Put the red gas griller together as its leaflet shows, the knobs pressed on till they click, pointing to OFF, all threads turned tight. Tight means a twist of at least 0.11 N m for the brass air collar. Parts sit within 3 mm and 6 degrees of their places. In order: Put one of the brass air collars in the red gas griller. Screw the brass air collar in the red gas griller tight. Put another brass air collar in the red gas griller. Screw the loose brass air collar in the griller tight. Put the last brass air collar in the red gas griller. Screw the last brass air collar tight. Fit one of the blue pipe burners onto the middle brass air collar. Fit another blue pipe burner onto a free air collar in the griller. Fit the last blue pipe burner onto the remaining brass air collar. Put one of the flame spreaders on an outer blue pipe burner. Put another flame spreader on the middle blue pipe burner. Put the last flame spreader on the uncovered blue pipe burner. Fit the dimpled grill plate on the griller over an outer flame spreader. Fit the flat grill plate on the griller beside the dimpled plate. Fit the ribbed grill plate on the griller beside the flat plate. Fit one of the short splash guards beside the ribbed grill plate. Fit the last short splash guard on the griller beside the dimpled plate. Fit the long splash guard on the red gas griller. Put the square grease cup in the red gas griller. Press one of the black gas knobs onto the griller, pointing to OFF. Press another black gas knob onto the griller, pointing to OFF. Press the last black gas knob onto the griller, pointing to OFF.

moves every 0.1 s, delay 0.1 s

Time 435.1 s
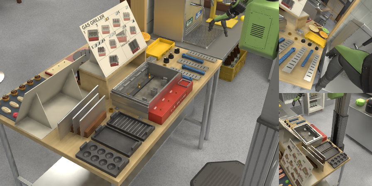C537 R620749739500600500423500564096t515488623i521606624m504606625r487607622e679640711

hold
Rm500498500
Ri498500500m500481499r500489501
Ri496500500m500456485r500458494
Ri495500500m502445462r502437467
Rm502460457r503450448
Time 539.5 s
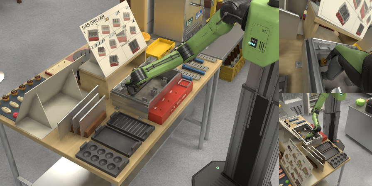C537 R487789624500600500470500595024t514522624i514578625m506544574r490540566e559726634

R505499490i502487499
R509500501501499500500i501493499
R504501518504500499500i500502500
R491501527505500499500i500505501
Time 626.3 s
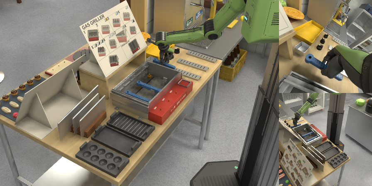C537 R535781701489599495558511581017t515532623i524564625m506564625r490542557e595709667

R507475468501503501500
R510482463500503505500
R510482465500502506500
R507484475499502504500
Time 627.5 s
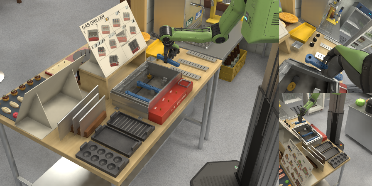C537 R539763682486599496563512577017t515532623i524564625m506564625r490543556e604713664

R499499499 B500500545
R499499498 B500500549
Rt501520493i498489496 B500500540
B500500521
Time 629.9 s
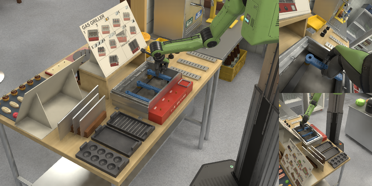C537 R526780668490599491554513583017t514532623i523563625m506563625r490543556e590713654

R500507500499500500500
R501506500
hold
hold
R500503500499499500500
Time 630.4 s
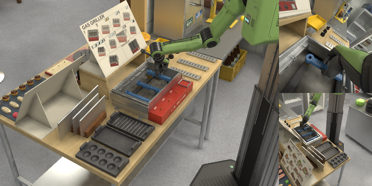C537 R526781668490599491554513583017t514531623i523563625m506563625r490543556e589713653

R499501500499499499500
hold
R499501499
hold
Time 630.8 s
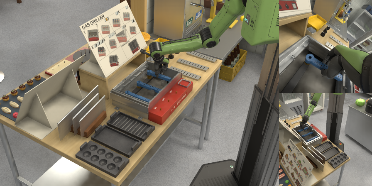C537 R526781668491599490554513583017t515531624i523563625m505563625r490543556e589713653

R500501498
R501501498
hold
R502501499
hold
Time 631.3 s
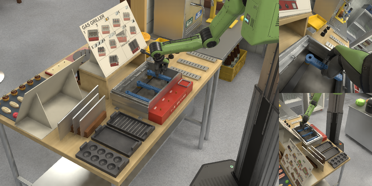C537 R526781668491599490553513584017t515531624i523563625m506563625r490543556e589713653

R502501500
hold
R501501501
R501501502
R500501502
hold
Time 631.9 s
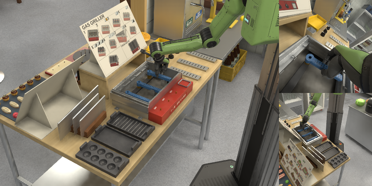C537 R526781668491599490553513584017t515531624i523563625m505562625r490543556e589713653

R499501501
hold
R500501500
hold
R501502500t500520493i499490497m500490495
R501504500
hold
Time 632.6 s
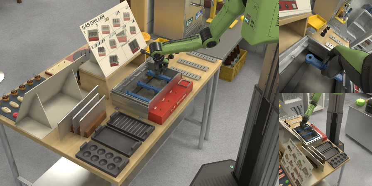C537 R526781668491599490554513583017t515531624i523563625m505562625r490543556e589713653

hold
hold
R500502501500500502500
R499501502500500503500
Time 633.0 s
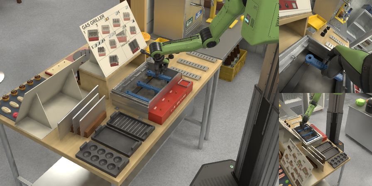C537 R526781668491599490554513584017t514531624i523563625m505562625r490543556e589713653

R499501501
R499502499
R500502498
R501502498
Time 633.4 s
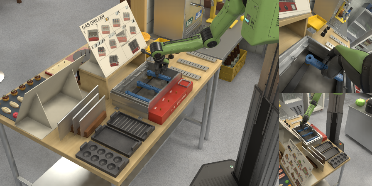C537 R526781668489599491554514583017t514530624i523562625m505562625r490543556e590713654

R502502498
R503502498
hold
R504502499
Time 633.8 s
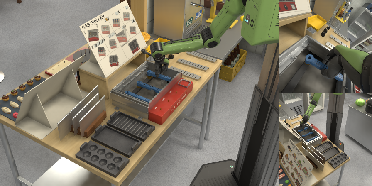C537 R526781668489599491553514584017t514531624i523562625m506562625r490543556e590714654

R504502500
R503502502500500500500
hold
R502502503
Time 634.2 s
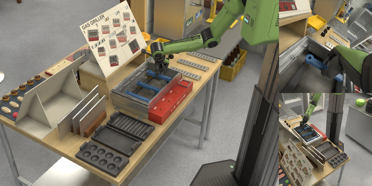C537 R526781668489599491553514584017t514530624i523562625m506561625r490543556e591714654

R501502503
R500502503
R499502502t501522493i499493498
R499502501
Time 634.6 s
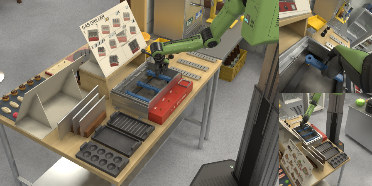C537 R526781668489599491553513584017t514530624i523562625m505561625r490543556e590713654

R500502500
R501502500
R502503500
R502504500
hold
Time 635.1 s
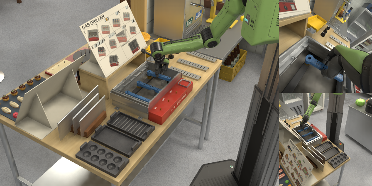C537 R526781668489599491553514583017t514530624i523562625m505561625r490543556e590713654

hold
R501498500
R501493500
R501493500500500500500
hold
